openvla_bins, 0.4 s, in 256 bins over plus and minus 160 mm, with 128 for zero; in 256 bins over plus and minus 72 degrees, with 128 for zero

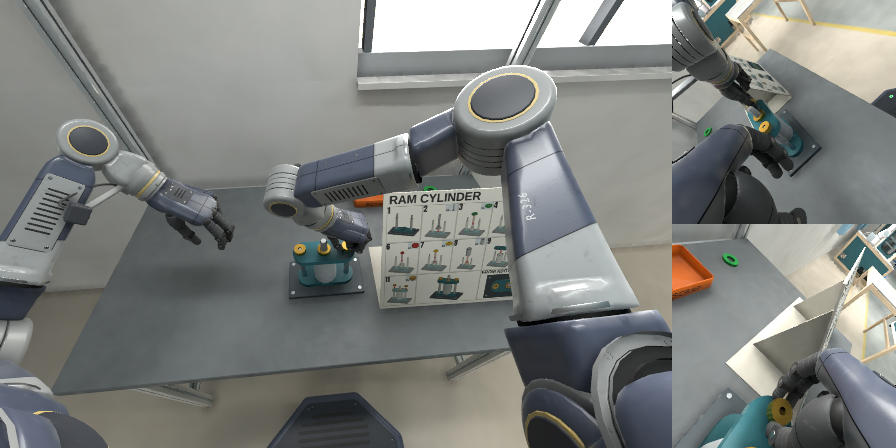R 26 50 604, 0 65 76, 97 -18 16, 20, tips 15 30 124, 23 65 125, 6 65 125, -10 41 63, -21 40 57. L -263 34 533, 0 64 77, -100 -6 5, 40, tips 15 -20 124, 23 -74 126, 6 -74 125, -10 -40 66, -21 -39 60. Base. Head -5 50. Camera 646, 0 -64 -77

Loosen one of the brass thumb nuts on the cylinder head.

128 128 128 128 69 59 14 128 131 127 128 128 129 128 127 128 128 128 125 129 129 127 128 128 128 128 128 128 105 128 128 128 128 128 128 128 128 128 128 128 128 128 128 128 128 128 128 128 128
